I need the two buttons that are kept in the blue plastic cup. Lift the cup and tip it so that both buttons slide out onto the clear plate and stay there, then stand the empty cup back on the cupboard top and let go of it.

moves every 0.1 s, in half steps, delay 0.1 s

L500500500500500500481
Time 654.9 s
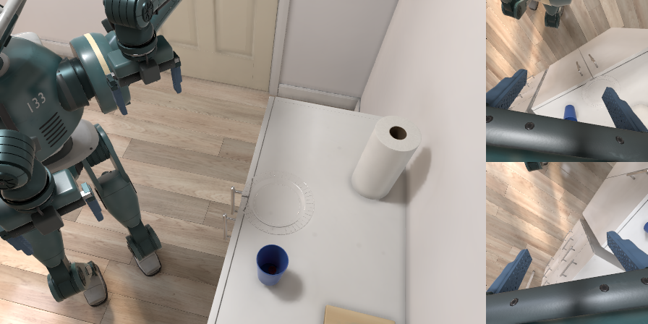C556 R429663321500600500586500552110e356620312 L459655393501600499585500552110e478620464

L516506497498500500500
L544518494496500498500
L572532489492502496500
L587542486490502494500
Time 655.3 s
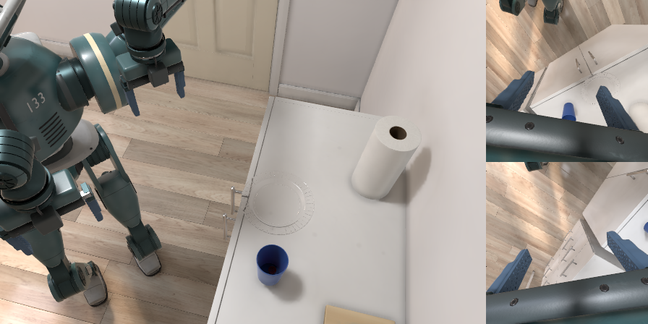C556 R429663321500600500585500552110e356620312 L470660392502600495586501552091e482626464

L595550482490502492500
L597556480488502493500
L597562476486502493500
L595566474486502491500
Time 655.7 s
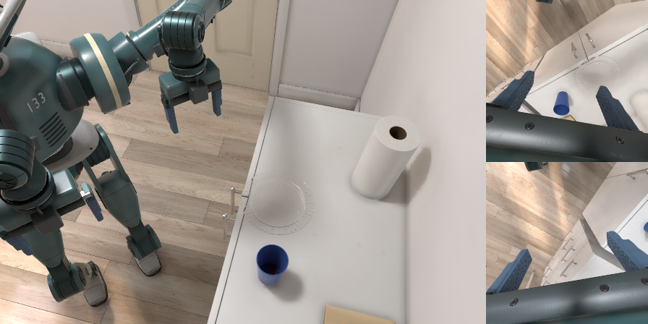C556 R430663321500600500585500552110e356620312 L490672388506599487586501551091e490642465

L591568470484502491500
L587570466484502491500
L582574460481502489500
L578578456479502487500
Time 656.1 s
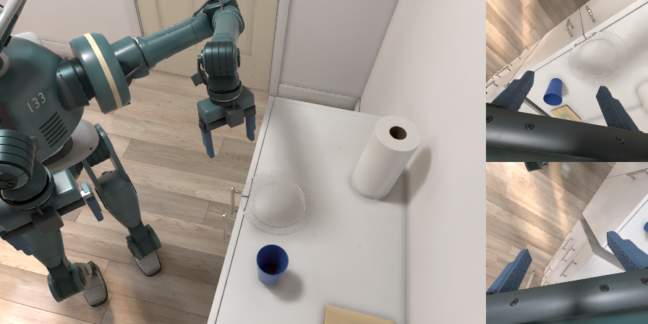C556 R429663321500600500585500552110e356620312 L508687381513596475587501549091e495659465

L572580451475502487500
L566580445473502487500
L553582436471504483500
L541582428469504481500e494558498
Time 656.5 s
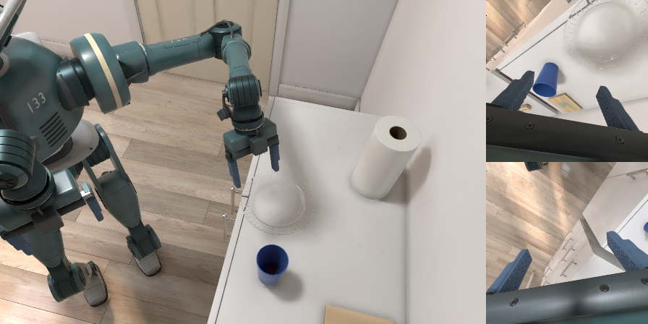C556 R430663321500600500586500552110e356620312 L520704370521588458588501547091e495675464

L525578425465504482500e490562496
L509570424463502482500
L491558428463504482500
L479542437465504482500
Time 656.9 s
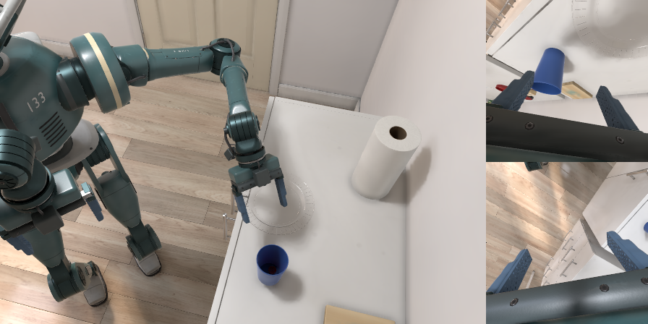C556 R430663321500600500585500552110e356620312 L522717357530574440589501545091e493689462

L474528451471504485500
L472518463475502489500
L479510477484502493500
hold
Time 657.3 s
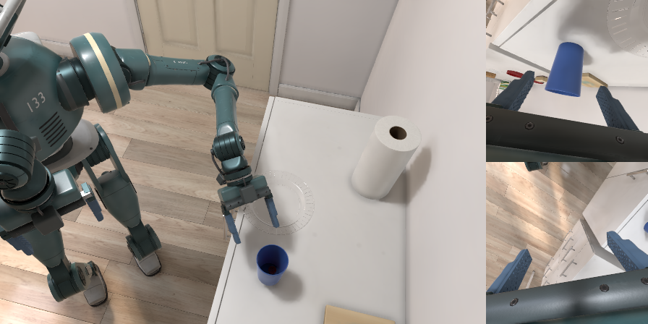C556 R429663321500600500585500552110e356620312 L517722349534561428590500543091e488700462

hold
hold
L511510487
L523520475
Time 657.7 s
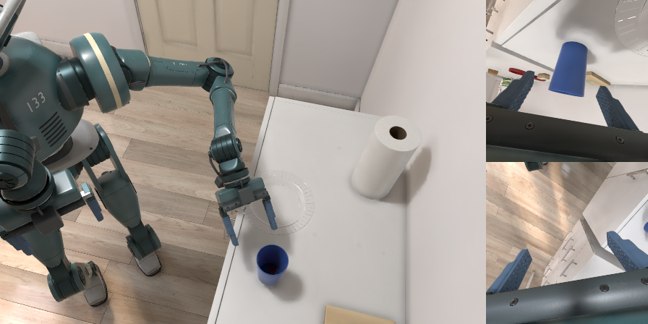C556 R429663322500600500586500552110e356620312 L518723348534560428590500543091e488701461

L528530463
L528534457
L526536455e508518454
L522534457500500500497e508514458
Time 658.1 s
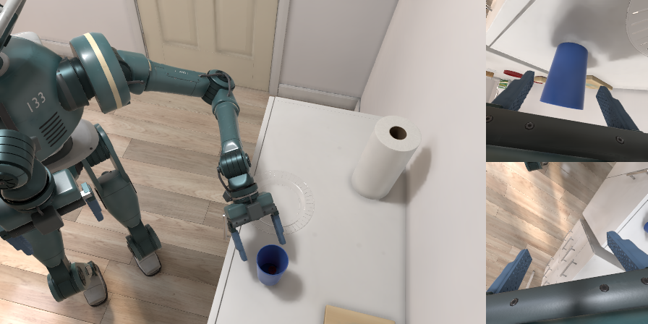C556 R429663321500600500585500552110e356620312 L523730339534560428590500543091e489706452

L518530463e508508462
L515526467e509504468
L515522473500498500497e509498474
L511518479e505500480
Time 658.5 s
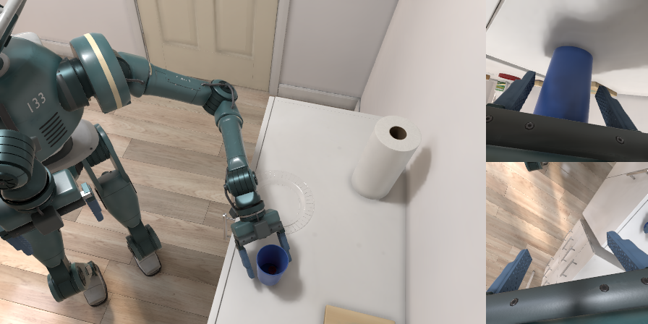C556 R429663321500600500585500552110e356620312 L527736332535560428590500543085e491707445

L505510488500500500497
L502504496
hold
L500498502500500500497
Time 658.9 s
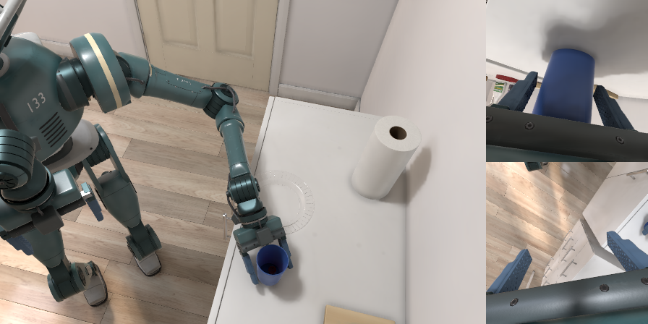C556 R429663321500600500585500552110e356620312 L528737331534560428590500543082e492707443

hold
L500500500500500500497
hold
L500500500500500500497
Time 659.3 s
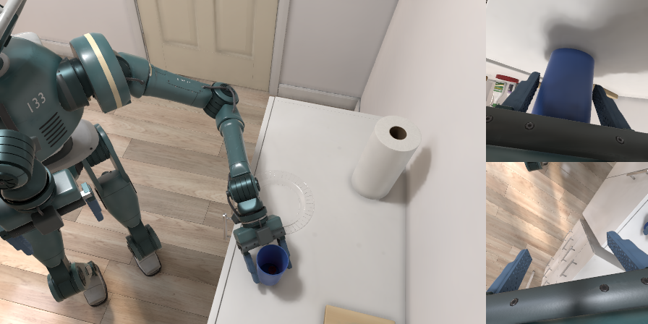C556 R429663321500600500585500552110e356620312 L528737331534560428590500543073e492707443

L500500500
L500500500500500500497
hold
L500500500500500500497
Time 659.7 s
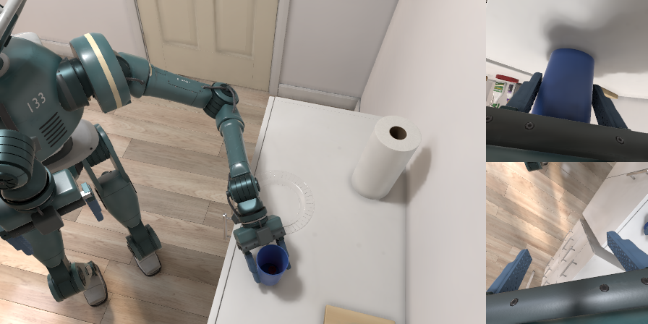C556 R429663321500600500585500552110e356620312 L528737331534560428590500543067e492707443

hold
L500500500500500500497
hold
hold
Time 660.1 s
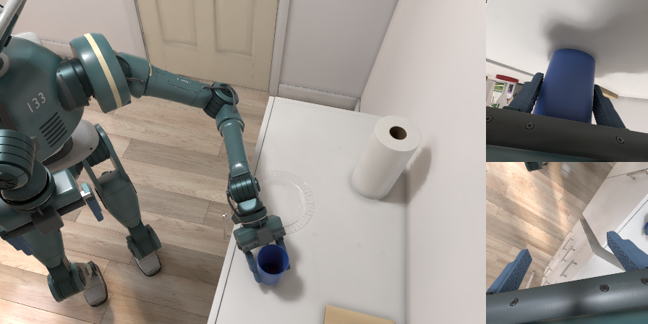C556 R429663321500600500586500552110e356620312 L528737331534560428590500543066e492707443

hold
L498478504
L496452508
L493430518500498500500
L487424533500496500500
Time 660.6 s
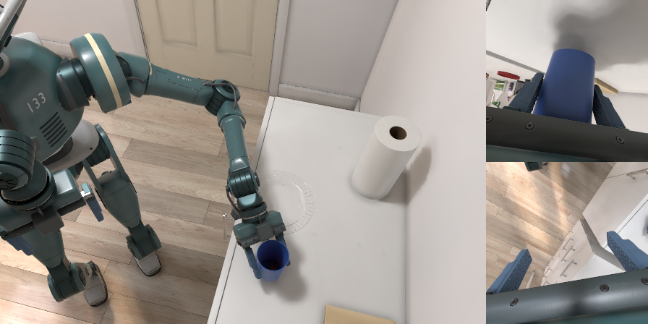C556 R429663321500600500585500552110e356620312 L527727333535560428590500544066e493703445

L482430555500492504500
L477444571503488512500
L475468567503488524500e503438558
L476488553503490532500e500446544
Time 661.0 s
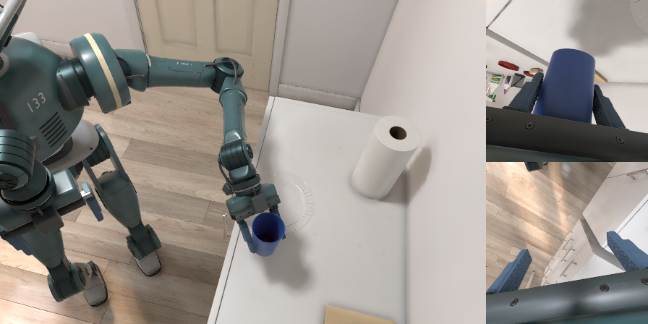C556 R429663322500600500585500552110e356620312 L523716345535564431586507550066e495691457

L480502545504492538500e502438536
L482504543504492538500e502428534
L482506541502492536500e495442532
L480506535502494534500e489478529
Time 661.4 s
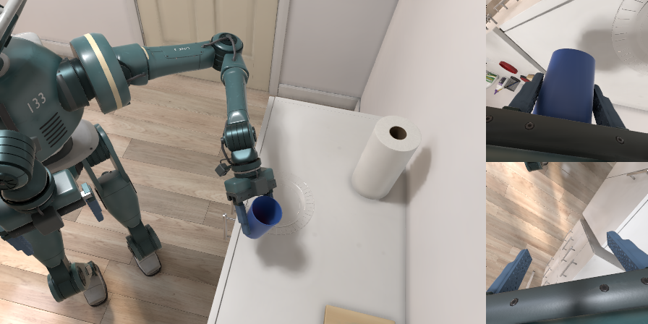C556 R429663321500600500585500552110e356620312 L518717355519573434577530556066e495678464

L480508535502494534500e483524521
L482508537502494534500
L482510539500494536500
L480510539500494536500
